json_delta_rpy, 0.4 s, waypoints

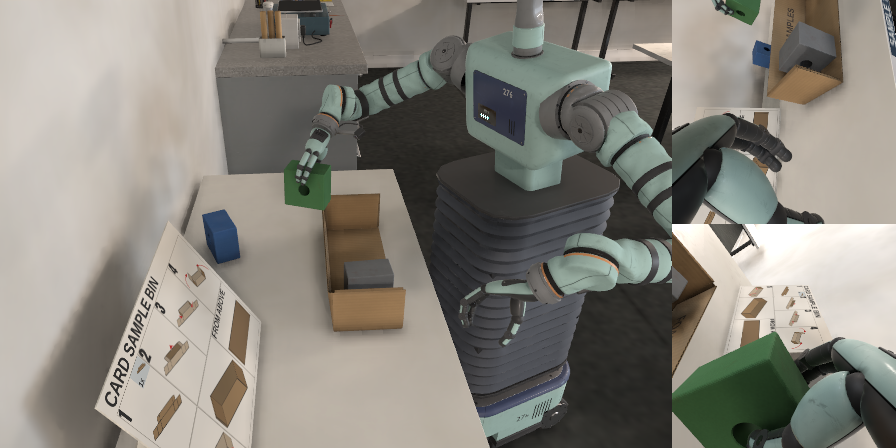R 550 -108 943, 38 5 -92, 63 72 30, 46, tips 13 13 104, 17 73 106, 4 71 105. L 448 439 892, 41 11 -91, -42 90 -8, 50, tips 13 -8 104, 18 -70 105, 3 -71 105. Base. Camera 936 934 1511, -34 -77 -53, -91 41 -1

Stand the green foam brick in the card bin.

{"right": {"position": {"x": -47.2, "y": 81.8, "z": -11.6}, "rotation": {"roll": 0.3, "pitch": 0.1, "yaw": 15.7}, "thumb": {"thumb_x": -0.8, "thumb_y": 0.3, "thumb_z": 0.0}, "index": {"index_x": 0.0, "index_y": 0.7, "index_z": 0.0}, "middle": {"middle_x": 0.0, "middle_y": -1.4, "middle_z": -0.2}}, "left": {"position": {"x": 0.1, "y": -0.1, "z": 0.0}, "grip": 0.62, "thumb": {"thumb_x": 0.2, "thumb_y": -0.6, "thumb_z": -0.1}, "middle": {"middle_x": 0.0, "middle_y": -0.1, "middle_z": 0.0}}}
